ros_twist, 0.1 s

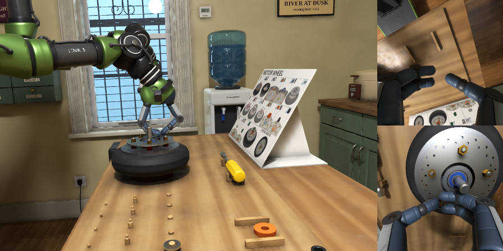R 473 23 107, 1 0 -100, -99 -10 -1, 0, tips 0 -10 130, 12 7 131, -12 8 131. L 444 360 169, 0 0 -100, 49 87 0, 16, tips 0 17 129, 12 -16 131, -12 -16 131. Base. Camera 486 -800 284, 7 98 -18, 100 -8 -4

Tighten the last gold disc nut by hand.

right_twist: {linear: {x: -0.002, y: -0.009, z: -0.004}, angular: {x: 0.01, y: 0.04, z: -1.83}}
right_gripper: {position: 0.000}
right_thumb: {thumb_x: 0.000, thumb_y: 0.018, thumb_z: -0.014}
right_index: {index_x: 0.000, index_y: -0.012, index_z: -0.009}
right_middle: {middle_x: 0.000, middle_y: -0.016, middle_z: -0.009}
left_twist: {linear: {x: 0.000, y: 0.000, z: 0.000}, angular: {x: 0.00, y: 0.00, z: 0.00}}
left_gripper: {position: 0.016}
left_thumb: {thumb_x: 0.000, thumb_y: 0.000, thumb_z: 0.000}
left_index: {index_x: 0.000, index_y: 0.000, index_z: 0.000}
left_middle: {middle_x: 0.000, middle_y: 0.000, middle_z: 0.000}
cmd_vel: {linear: {x: 0.000, y: 0.000}, angular: {z: 0.00}}
